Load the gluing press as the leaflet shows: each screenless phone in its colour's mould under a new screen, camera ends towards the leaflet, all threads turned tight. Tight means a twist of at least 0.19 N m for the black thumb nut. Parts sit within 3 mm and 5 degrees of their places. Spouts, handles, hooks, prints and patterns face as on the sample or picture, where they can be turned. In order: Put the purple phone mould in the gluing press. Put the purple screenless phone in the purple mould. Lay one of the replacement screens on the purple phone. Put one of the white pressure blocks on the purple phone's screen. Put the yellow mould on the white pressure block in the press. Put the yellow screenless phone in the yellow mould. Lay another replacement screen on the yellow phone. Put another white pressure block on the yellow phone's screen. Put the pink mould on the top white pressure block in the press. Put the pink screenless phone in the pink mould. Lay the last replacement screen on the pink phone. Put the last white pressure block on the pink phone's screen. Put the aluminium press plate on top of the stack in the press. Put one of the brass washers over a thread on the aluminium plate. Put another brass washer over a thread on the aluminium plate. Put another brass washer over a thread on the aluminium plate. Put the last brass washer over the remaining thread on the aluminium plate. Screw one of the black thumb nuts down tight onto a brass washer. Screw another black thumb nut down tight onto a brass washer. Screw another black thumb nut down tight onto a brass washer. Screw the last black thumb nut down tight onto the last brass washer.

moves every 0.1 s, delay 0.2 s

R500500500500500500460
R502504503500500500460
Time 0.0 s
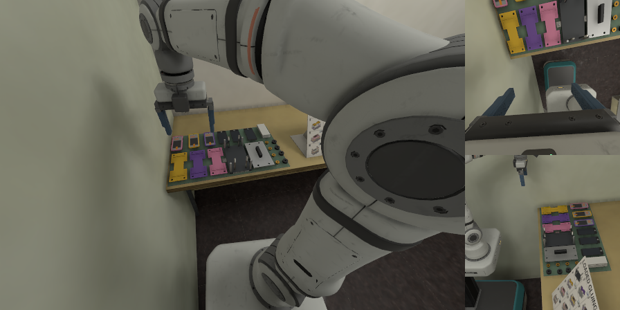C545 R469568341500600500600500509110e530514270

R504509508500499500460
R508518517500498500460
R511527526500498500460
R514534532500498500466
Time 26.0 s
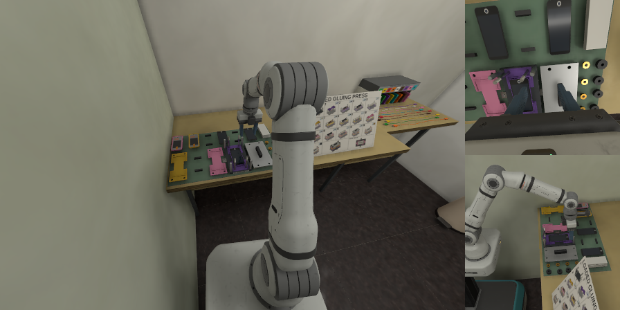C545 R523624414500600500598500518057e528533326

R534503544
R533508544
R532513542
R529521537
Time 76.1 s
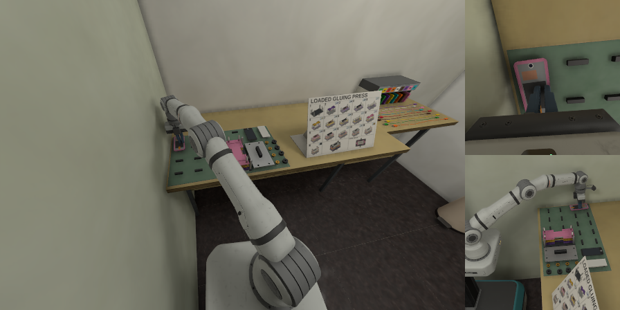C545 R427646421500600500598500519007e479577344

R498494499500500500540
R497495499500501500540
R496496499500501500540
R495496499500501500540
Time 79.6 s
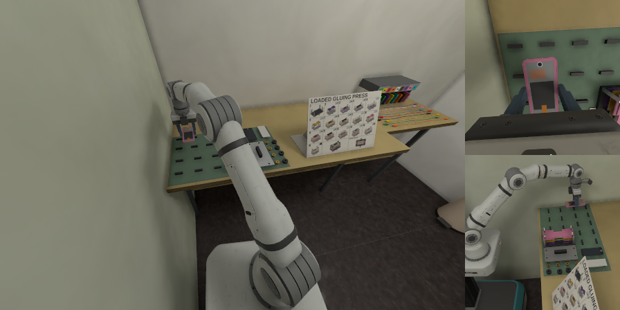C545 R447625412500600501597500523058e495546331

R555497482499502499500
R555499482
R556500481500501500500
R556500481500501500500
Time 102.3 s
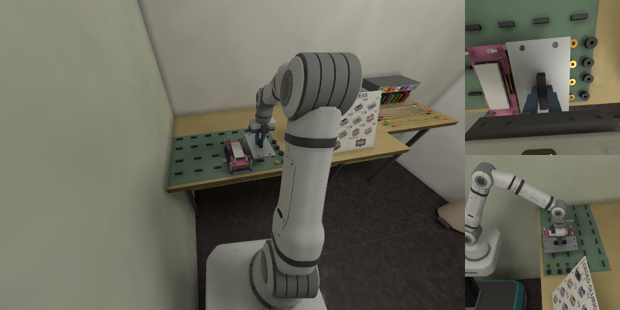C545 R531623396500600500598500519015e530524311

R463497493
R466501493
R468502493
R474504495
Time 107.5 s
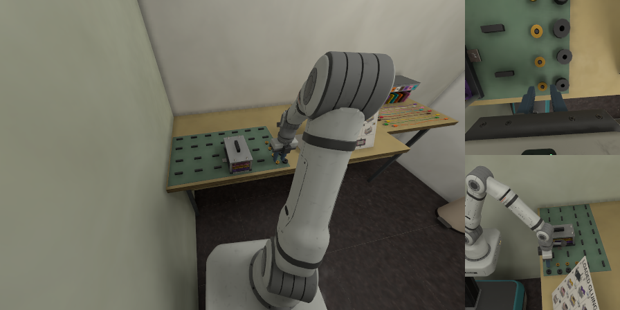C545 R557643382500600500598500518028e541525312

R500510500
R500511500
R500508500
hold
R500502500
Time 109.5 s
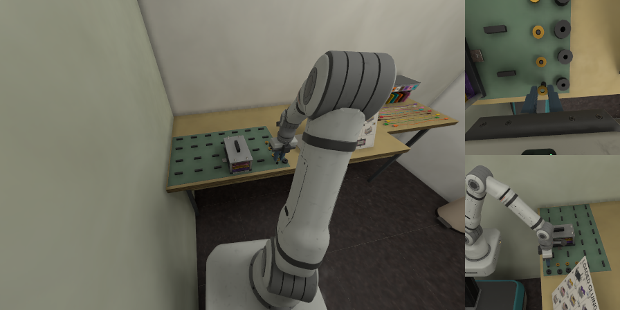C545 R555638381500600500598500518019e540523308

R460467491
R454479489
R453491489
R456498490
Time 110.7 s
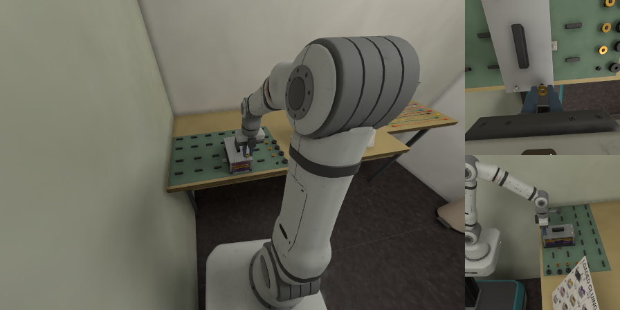C545 R516625373500600500598500518019e528518294

hold
R500503500
R500506500
R500508500
R500507500
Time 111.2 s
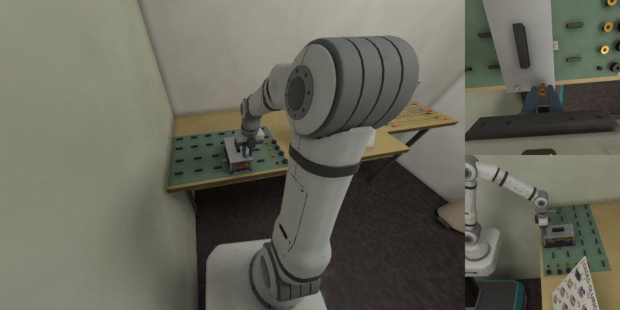C545 R516626373500600500598500518019e528518295

R500507500
R500506500
R500504500
hold
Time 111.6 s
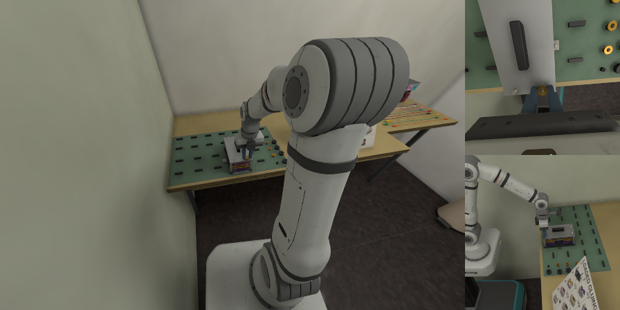C545 R516629373500600500598500518019e527518296

hold
hold
R501500500500500500510
R501500500500500500509
R500500500
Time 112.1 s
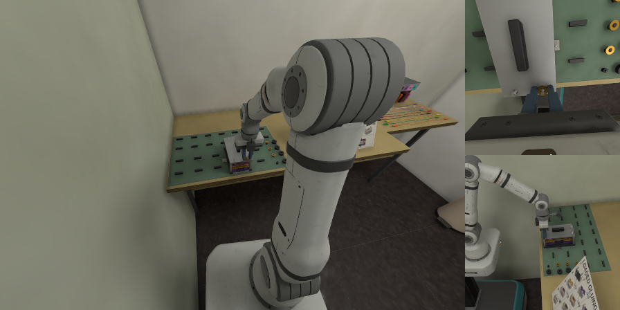C545 R516630373500600500598500518019e527518297

hold
hold
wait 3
R501491500500500500503
R504483502
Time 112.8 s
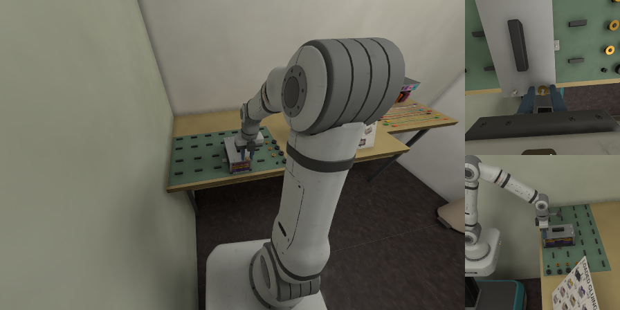C545 R516630373500600500598500518028e527518297

R513481507
R523487513
R534494520
R541498524
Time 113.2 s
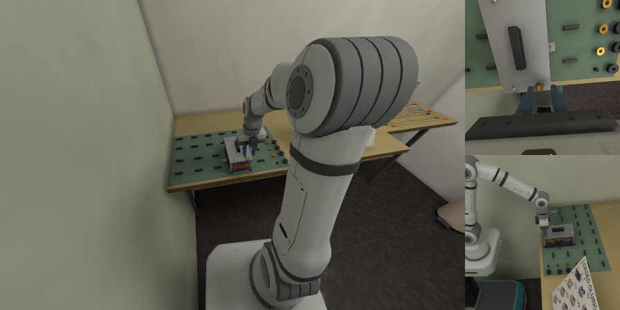C545 R522624376500600500598500518031e529518295

R546501527
R548504528
R547511527
R544520526
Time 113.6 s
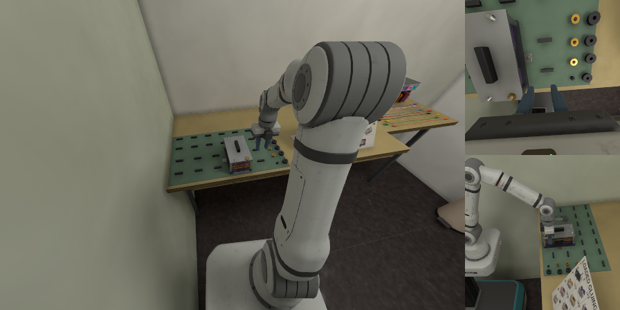C545 R539624385499600500598501518031e534521304

R535532521
R525540514
R513537507
R505527503
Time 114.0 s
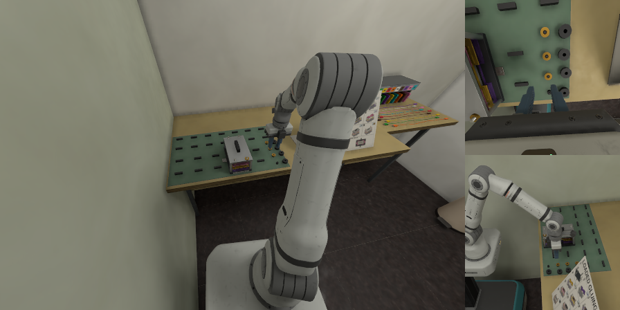C545 R553636394499600499598501518031e540527316

R501514501
hold
hold
hold
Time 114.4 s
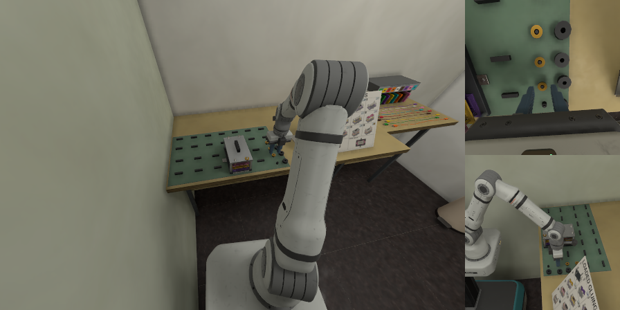C545 R555643394500600500598500518031e541530320

hold
R500505500
R499510499
R499512499
R500508500
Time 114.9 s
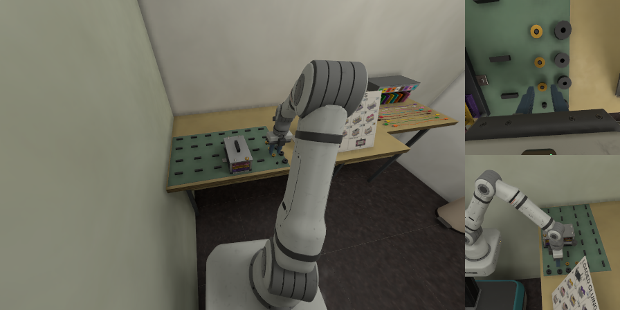C545 R554646394500600500598500518031e541530321

R500504500
hold
R500500500
hold
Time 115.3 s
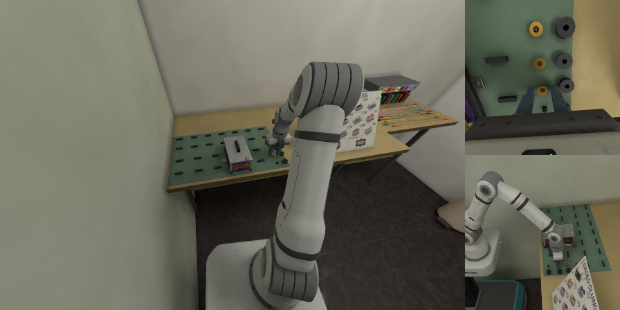C545 R554647394500600500598500518031e541531322

hold
R500500500500500500482
hold
hold
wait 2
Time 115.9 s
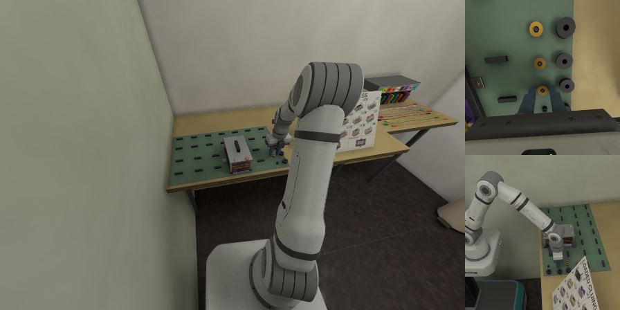C545 R555647394500600500598500518019e541531322

hold
R500495500
R499486499
R495472497
R489460495
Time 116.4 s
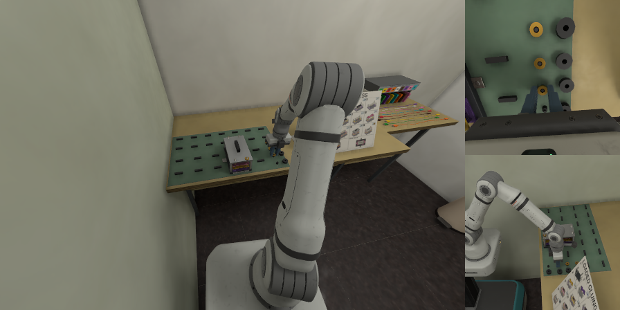C545 R554645394500600500598500518019e541530321

R479455490
R468459484
R459469479
R452480477500499500500
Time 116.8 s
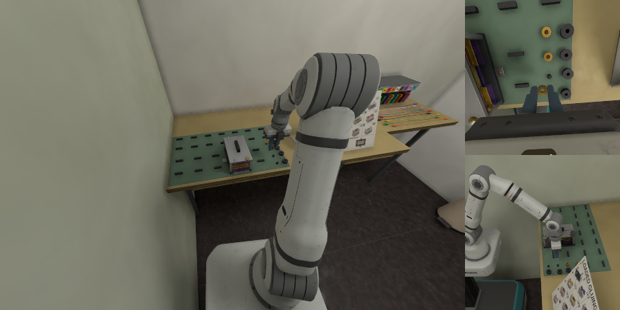C545 R547629391500600500598500518019e537524310

R449489475
R448495474
R451499476
R456501479
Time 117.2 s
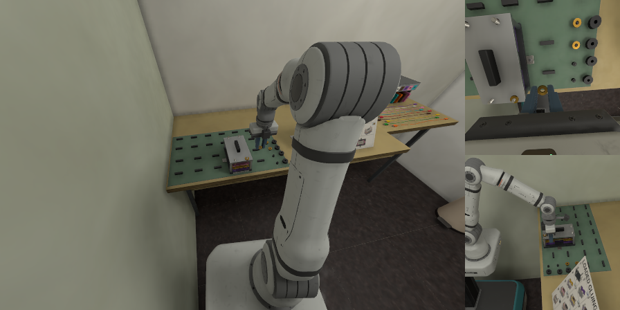C545 R524623380501600500598499519019e530519299

R461501482
R464502482
R468503485
R474506487
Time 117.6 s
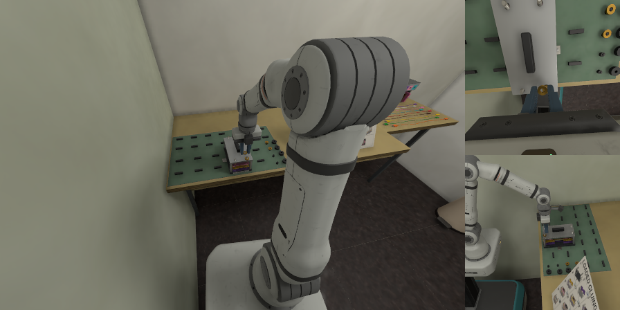C545 R508624373500600500598499519019e526518294

R483506492
hold
hold
hold
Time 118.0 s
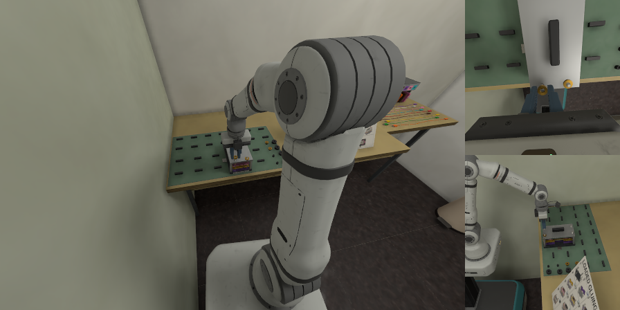C545 R502625370500600500598500519019e524518293

R500500500
hold
R500503500
R500506500
R500507500
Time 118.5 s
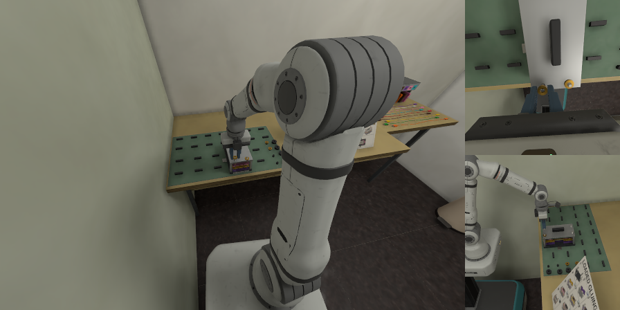C545 R502626370500600500598500519019e524518294

R500507500
R500507500
R500507500
R500504500
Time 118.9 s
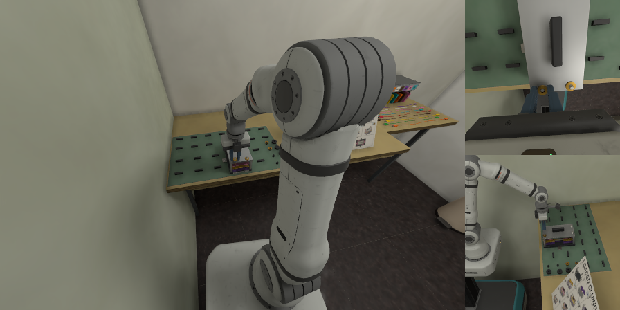C545 R502629370500600500598500519019e524518295

hold
hold
R500500500500500500510
R500500500500500500509
hold
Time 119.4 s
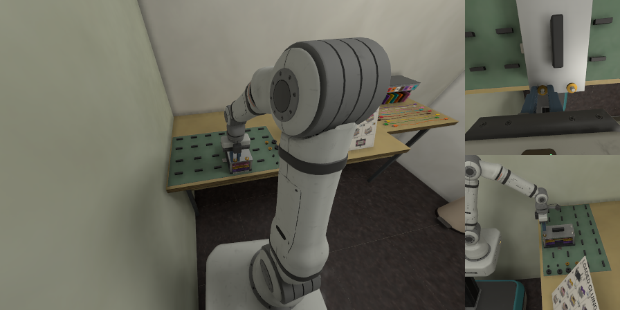C545 R502630370500600500598500519019e524518296

hold
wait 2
R501491501500500500503
R504483504
R513478514
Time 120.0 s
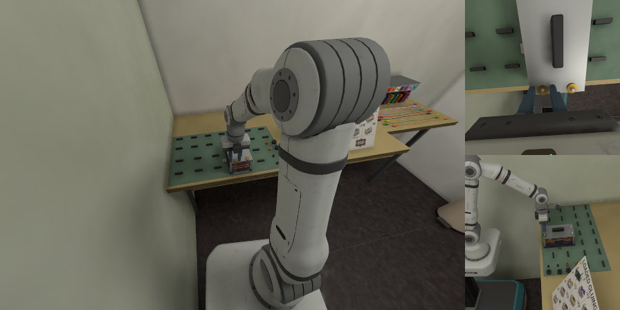C545 R502630370500600500598500519028e524518295

R523481525
R531488534
R534494537
R536498539
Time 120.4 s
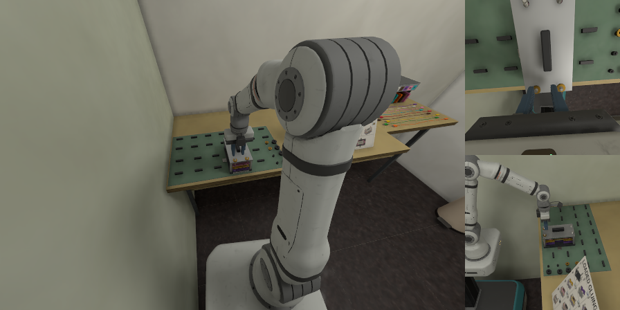C545 R509622377500600500598500519031e526519298

R538499540
R539501541
R539502541
R538505541
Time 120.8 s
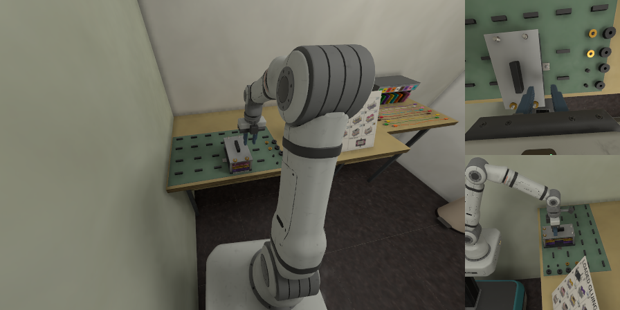C545 R526621394500600500598500519031e530523310

R537509541
R536517539
R533526536
R526535528
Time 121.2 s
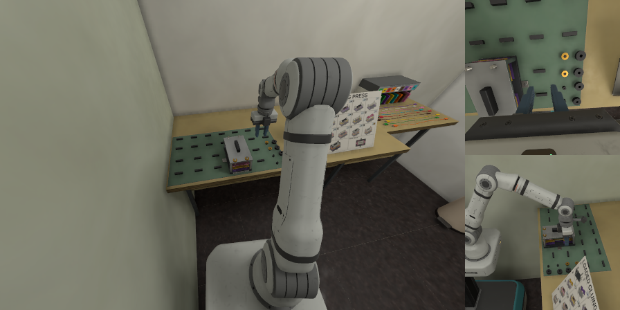C545 R539624409500600500598500519031e535532324

R519540520
R510535511
R504526505
R501514501
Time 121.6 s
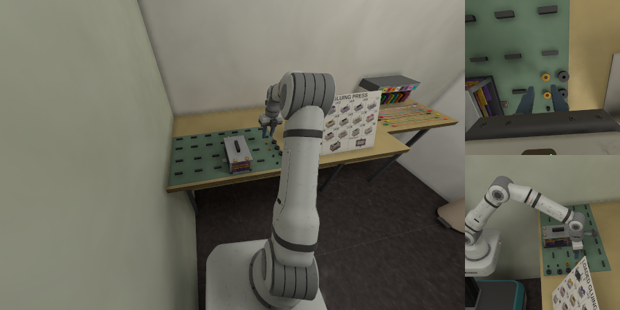C545 R549638419500600500598500519031e539541336

hold
hold
hold
hold
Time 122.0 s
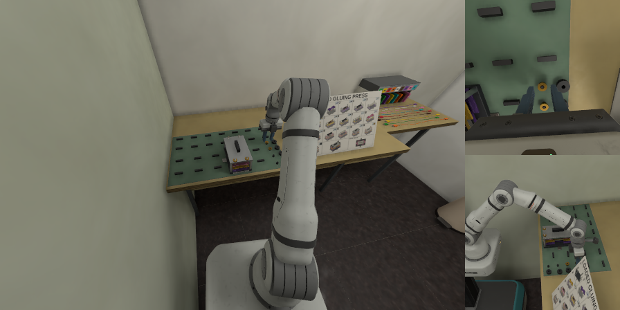C545 R550643420500600500598500519031e540542337

hold
R500505499
R499510499
R499511500
R500508501
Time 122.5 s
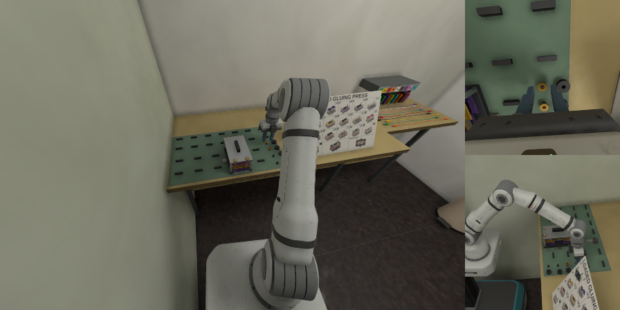C545 R550645420500600500598500519031e540543338

R500504500
hold
hold
hold
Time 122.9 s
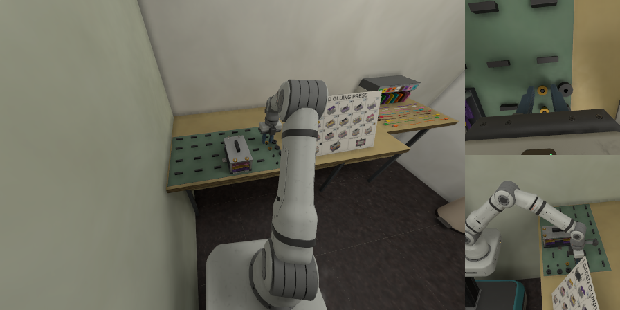C545 R550648420500600500598500519031e540544339

R500500500500500500482
hold
hold
hold
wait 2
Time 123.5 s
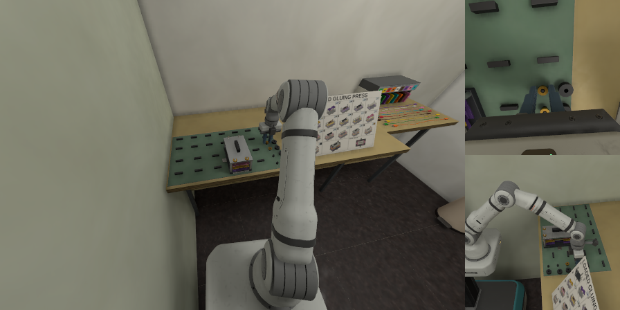C545 R550648420500600500598500519019e540544339

R500498500
R500490499
R499480499
R494466498
R488457498
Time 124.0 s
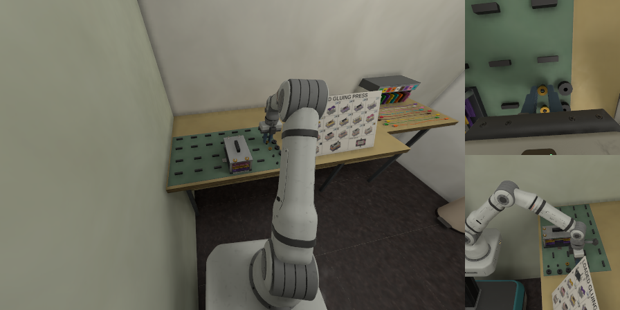C545 R549644420500600500598500519019e539542337

R476455495
R465461492
R456474491
R453485490
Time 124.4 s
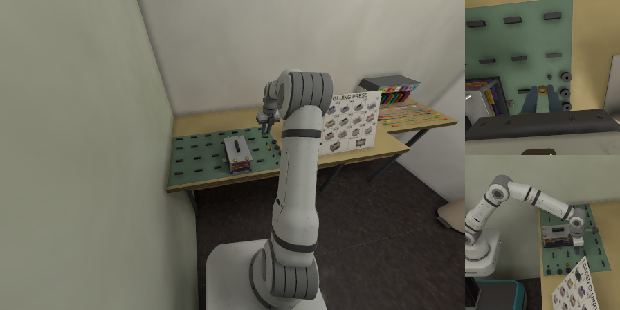C545 R541627418500600500598500519019e535536330

R455495490
R458499491
R461501492
R462503492
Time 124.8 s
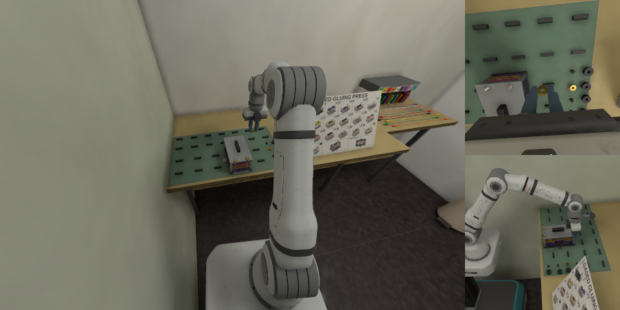C545 R523623415500600500598500519019e528533327

R468504493
R477506495
R488504498
hold
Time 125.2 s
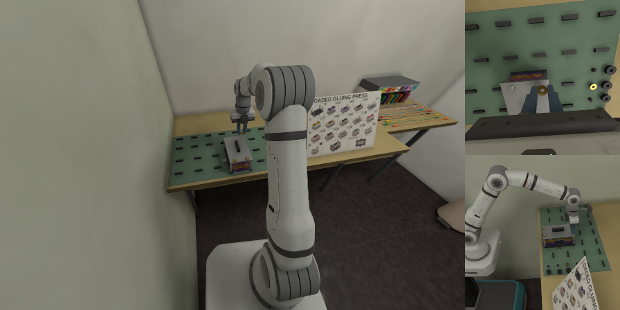C545 R509626412500600500598500519019e523533326

hold
hold
hold
R500503500
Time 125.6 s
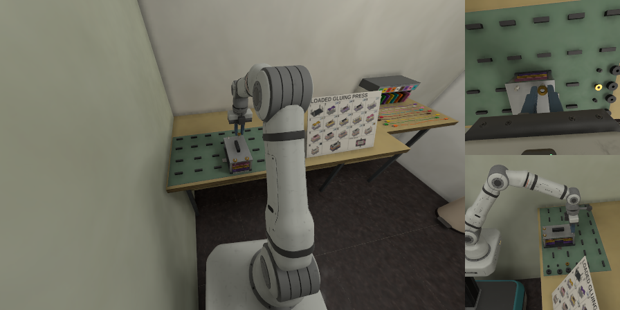C545 R508626412500600500598500519019e522533326

R500506500
R500508500
R500507500
R500507500
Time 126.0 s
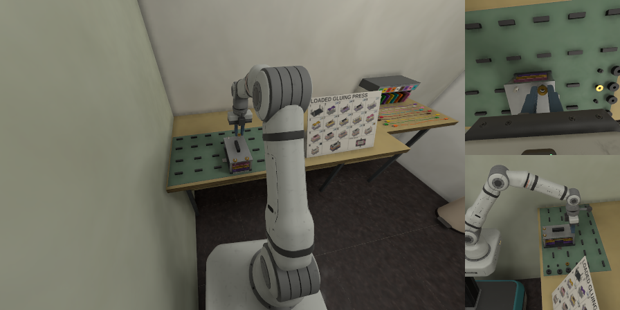C545 R508628412500600500598500519019e522534326

R500507500
hold
hold
hold
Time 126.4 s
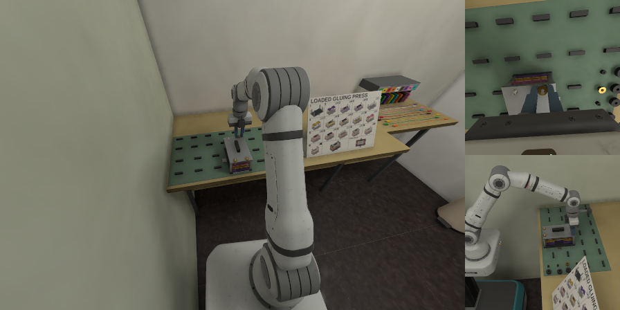C545 R508630412500600500598500519019e522534327

R500500500500501500510
R500500500500501500509
hold
hold
hold
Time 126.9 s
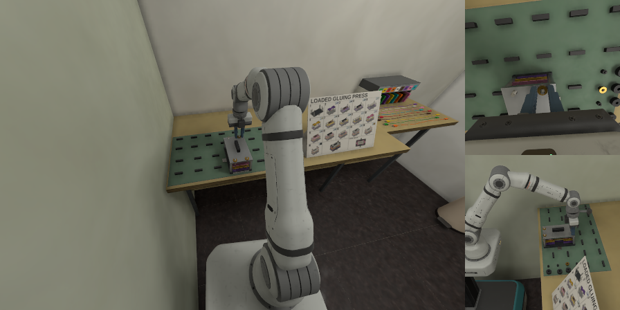C545 R508630412500600500598500518028e522534327

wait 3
R501491499
R504483499
R514481498
R526487498
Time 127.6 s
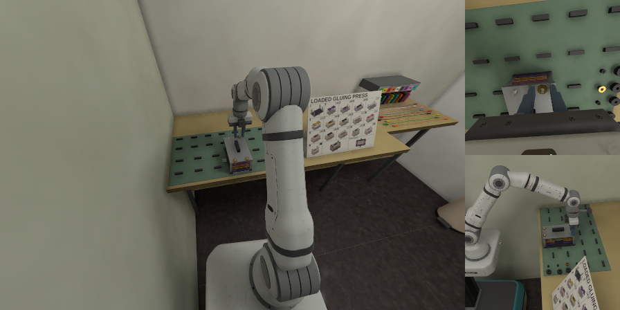C545 R509627412500600500598500518028e522533326

R538494496
R547498495
R553500495
R555503495
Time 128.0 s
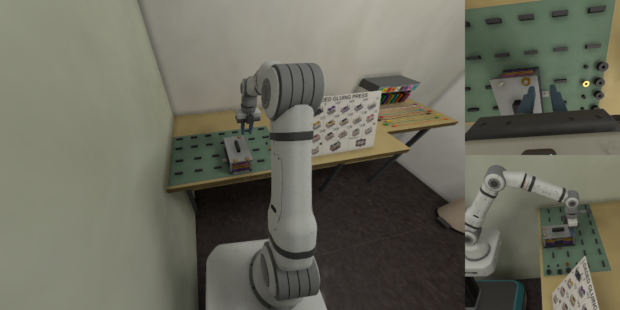C545 R523624410500600500598500518028e528531323

R554511495
R550520495
R540533496
R528540497
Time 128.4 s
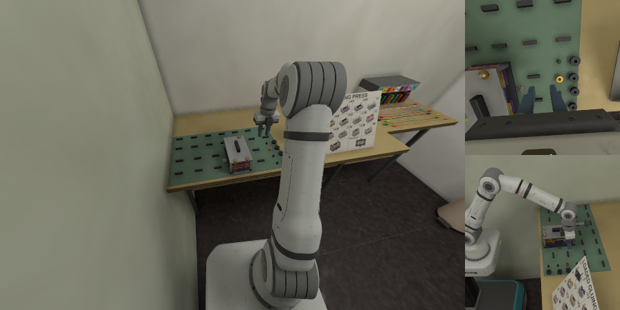C545 R546629408500600500598500518028e536531323

R515537498
R506527499
R501514500
hold
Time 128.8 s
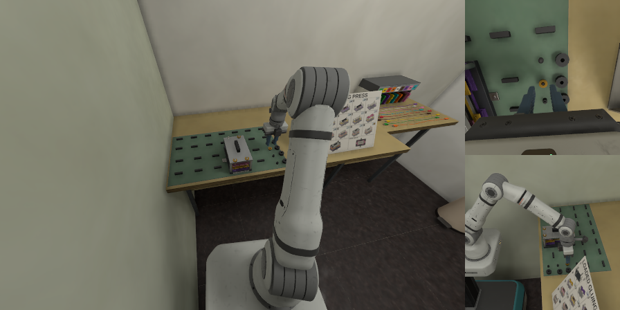C545 R552642407500600500598500518028e540535328

hold
R500499500
hold
R500503500
R500508500
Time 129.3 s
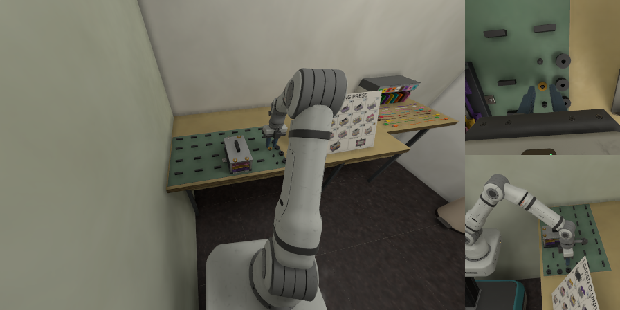C545 R552643407500600500598500518028e540535329

R500511500
R500510500
R500506500
hold
